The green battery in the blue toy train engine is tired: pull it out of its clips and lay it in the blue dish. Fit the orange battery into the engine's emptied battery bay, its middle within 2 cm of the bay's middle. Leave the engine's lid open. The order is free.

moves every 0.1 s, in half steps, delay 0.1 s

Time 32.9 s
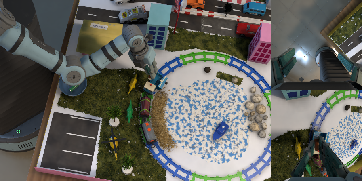C567 R533890434531594488586467462013e462855417 L450867594500600500558500418120e404828561

R505502504505514506500
R501500502
hold
hold
hold
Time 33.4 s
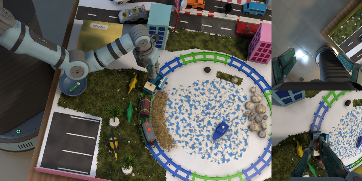C567 R535891435526596489584472454013e465852421 L450867594500600500558500418120e404828561

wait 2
R505506493499502503500
R509514487501504506500
R510522488501504506500
R509530491498502505500
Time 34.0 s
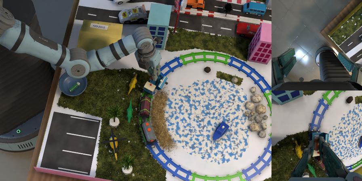C567 R536893433523597489584475452013e466851422 L450867594500600500558500418120e404828561

R506528495
R503524496
R500518500
R500514500
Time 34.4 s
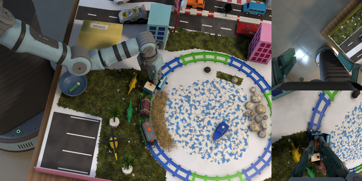C567 R537899432521597488584476452013e467850424 L450867594500600500558500418120e404828561

R500512500
R498510501
R498508501
R496508502
